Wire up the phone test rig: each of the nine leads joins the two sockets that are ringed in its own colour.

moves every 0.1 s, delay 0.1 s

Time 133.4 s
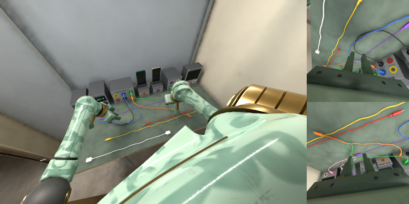C552 R530632352492591540402500481030e589601288 L448637328530591527433500574022e432593241 E460551

B503485416
B504485414
B504485414
B504485415
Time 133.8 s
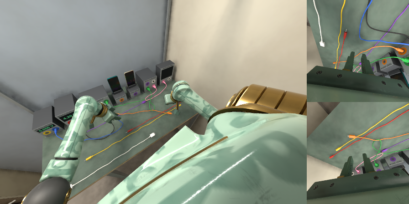C552 R530632352492591540402500481030e589601288 L448637328530591527433500574022e432593241 E460551

B504485416
B504486418
B504486423
B503487427
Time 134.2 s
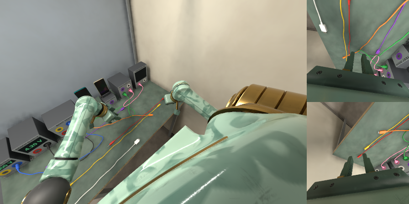C552 R530632352492591540402500480030e589601288 L448637328530591527433500574022e432593241 E460551

B503488432
B503489438
B503490445
B503492451
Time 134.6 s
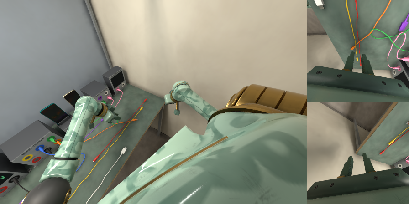C552 R530632352492591540402500480030e589601288 L448637328530591527433500574022e432593241 E460551

B502493458
B502494466
B501495475
B501497484
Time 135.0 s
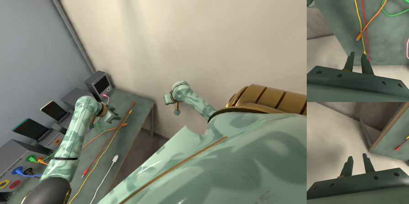C552 R530632352492591540402500480030e589601288 L448637328530591527433500574022e432593241 E460551

B500499493
hold
hold
hold
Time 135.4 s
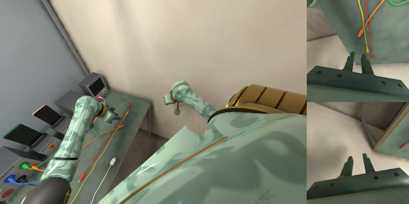C552 R530632352492591540402500481030e589601288 L448637328530591527433500574022e432593241 E460551

hold
E505500
E523501
E552502
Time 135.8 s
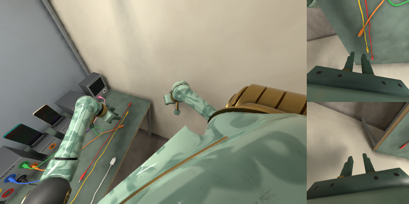C552 R530632352492591540402500481030e589601288 L448637328530591527433500574022e432593242 E461551

E587504
E618506
E640507
E650507
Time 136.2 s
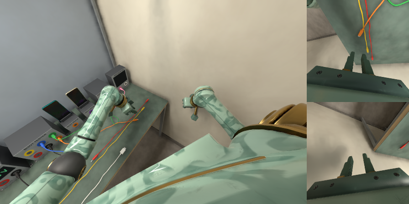C552 R564632339504591541401500510030e602601260 L479637340537591517458500591022e438593262 E477552

E648507
E632506
E606505
E571504
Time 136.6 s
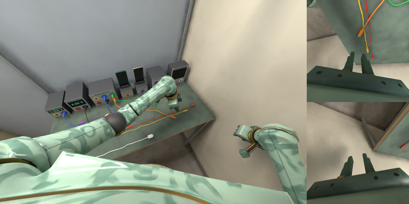C554 R616631283527591531425500566030e601600197 L547636333540591493518500598022e468593293 E513554

hold
hold
hold
hold
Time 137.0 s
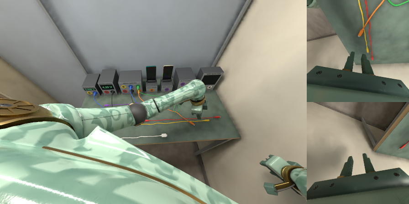C555 R625631255533591523443500582030e590600175 L570636320537591483541500591022e484592300 E527554

hold
hold
L500501500
L500509500
L500518500
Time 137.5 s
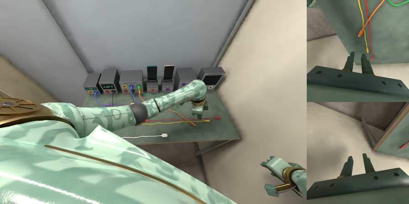C555 R625631254533591523443500582030e590600174 L570636319537591483541500591022e485592300 E527554

L500528500
L501533500500501500500
L501533499
L501527500
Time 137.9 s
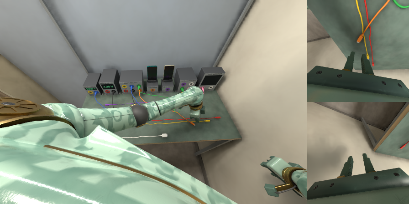C555 R625631254534591523443500582030e590600174 L571648319537591482542501591022e486593298 E527554

L500518500
L500508500
hold
hold
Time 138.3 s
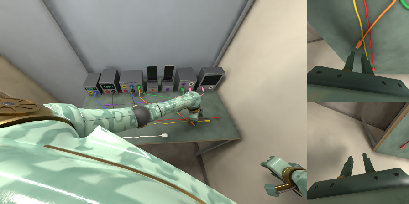C555 R625631254533591523443500582030e590600174 L571655319537591483542500591022e487592297 E527554

hold
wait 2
L497503500500504500500
L494507501500509500500
L492510501500513500500
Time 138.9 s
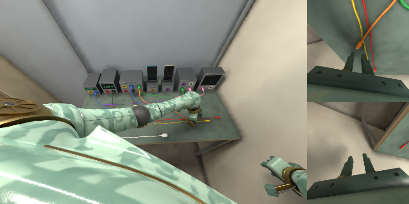C555 R625631254533591523443500582030e590600174 L570656319536591481546500589022e487592297 E527554

L491512501500514500500
L493514501500511500500
L495514501500507500500
L498510501
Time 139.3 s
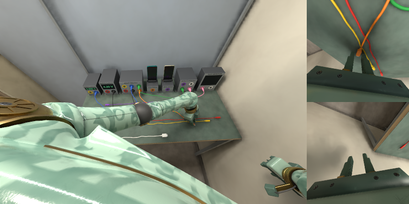C555 R625631254534591523443500582030e590600174 L567662320533591475560501580022e490590299 E527554

L499507500
hold
L499505500500500501494
L499505500500500501500
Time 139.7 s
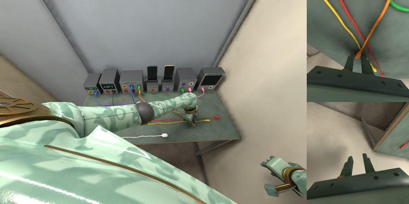C555 R625631254534591523443500582030e590600175 L567663321533591475562500579021e492588299 E527554

hold
hold
L498505498500500501485
hold
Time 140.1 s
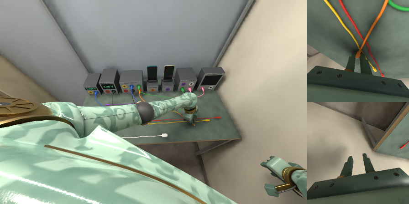C555 R625631254534591523443500582030e590600175 L567663321533591475562499579012e492588299 E527554

hold
hold
hold
hold
L498492498499496501500
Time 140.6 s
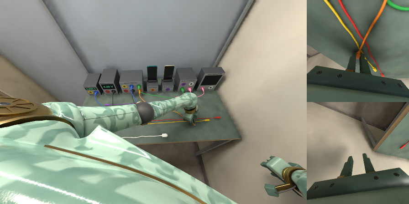C555 R625631254534591523443500582030e590600175 L567663321533591476562499579012e492588299 E527554

L498479499499492501500
L500462500499489500500
L499454502499487500500
L495455505499484500500
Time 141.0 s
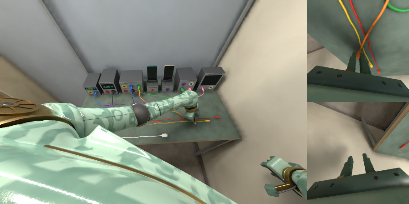C555 R625631254533591523443500582030e590600174 L567655320534591478554500584012e486592299 E527554

L491462509499481500500
L487472513500480500500
L484481515500480500500
L482488517500480500500
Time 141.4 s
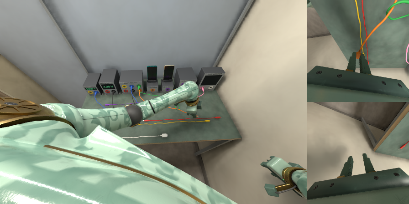C555 R625631254533591523443500582030e590600174 L564639324539591487531500595012e478596300 E527554

L481493518499481500500
L479497519500481500500
L478499519500481500500
L478500519500481500500
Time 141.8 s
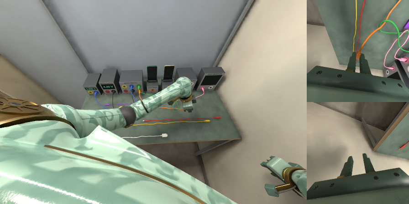C555 R625631254533591523443500582030e590600174 L556636331541591499503500600012e471599300 E527554

L477500520500480500500
L478500520500480500500
L477500520500481500500
L477500519500481500500
